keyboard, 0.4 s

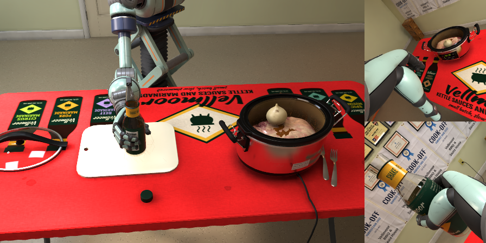R -108 682 768, 76 5 -65, -65 -1 -76, 30, tips 15 22 122, 21 71 124, 4 63 125, -13 70 121. L 120 441 1428, 0 100 0, -77 0 64, 96, tips 15 12 123, 21 -106 124, 4 -106 125, -13 -107 122. Camera 956, 1 63 78, 100 -2 0

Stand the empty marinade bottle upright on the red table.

R> a52 f88 s15 e4 x15
